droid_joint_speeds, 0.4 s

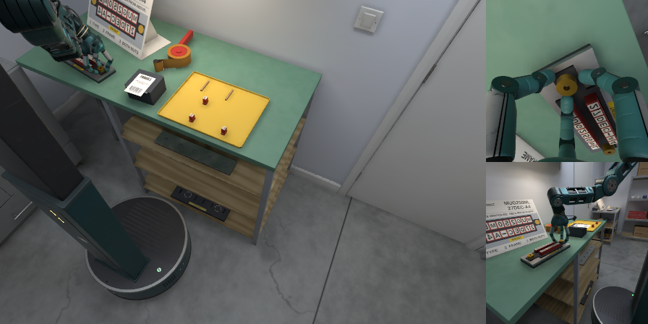R joints -50 37 51 -36 -105 -68, 425 310 941, -1 0 -100, -39 92 1, 36, tips 0 -26 152, 23 13 153, -23 13 153. Torso joints 836. Base. Camera -304 -685 1836, 53 21 -82, 43 -90 5

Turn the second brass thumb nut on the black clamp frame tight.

[-0.01, -0.51, 0.90, 0.00, 0.92, -1.78, 0.76, 0.000, 0.000, 0.000, 0.000, 0.000, 0.000, 0.000, 0.000, 0.000, 0.000, 0.000, 0.000, 0.000]
